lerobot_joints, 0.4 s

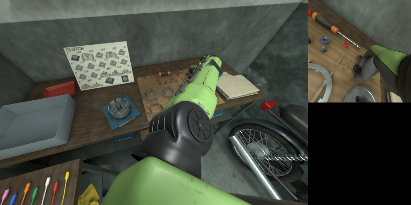R joints -58 77 20 41 122, 85 -844 27, 0 0 -100, 61 -79 0, 15, tips 15 26 124, 15 67 125, 7 44 68, -10 42 60. Torso joints 686. Base. Head -66 52. Camera 80 -69 584, 25 -56 -79, -91 -41 0
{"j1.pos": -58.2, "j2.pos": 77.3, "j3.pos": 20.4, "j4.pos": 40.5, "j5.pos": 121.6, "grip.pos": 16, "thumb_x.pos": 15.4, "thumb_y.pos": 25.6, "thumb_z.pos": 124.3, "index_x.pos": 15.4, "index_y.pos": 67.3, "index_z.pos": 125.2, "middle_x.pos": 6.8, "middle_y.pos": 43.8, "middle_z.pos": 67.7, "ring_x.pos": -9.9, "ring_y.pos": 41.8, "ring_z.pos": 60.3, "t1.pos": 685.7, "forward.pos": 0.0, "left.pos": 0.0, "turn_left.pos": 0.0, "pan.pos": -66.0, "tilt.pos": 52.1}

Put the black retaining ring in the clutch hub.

{"j1.pos": -57.9, "j2.pos": 77.0, "j3.pos": 21.4, "j4.pos": 39.3, "j5.pos": 121.2, "grip.pos": 0, "thumb_x.pos": 15.0, "thumb_y.pos": 29.9, "thumb_z.pos": 123.4, "index_x.pos": 15.2, "index_y.pos": 62.6, "index_z.pos": 124.4, "middle_x.pos": 6.8, "middle_y.pos": 43.8, "middle_z.pos": 68.0, "ring_x.pos": -9.9, "ring_y.pos": 41.8, "ring_z.pos": 60.4, "t1.pos": 716.1, "forward.pos": 0.0, "left.pos": 0.0, "turn_left.pos": 0.0, "pan.pos": -66.0, "tilt.pos": 52.1}
